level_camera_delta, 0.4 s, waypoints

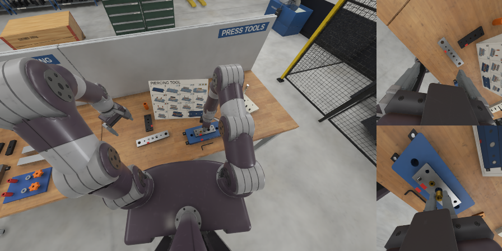R 121 774 432, 0 100 0, 23 0 97, 18. L -331 551 321, 0 100 1, 50 0 86, 94. Base. Camera 863, 0 86 50, 100 0 0

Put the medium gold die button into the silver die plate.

R499518499500500500482 L500500500 B500500500
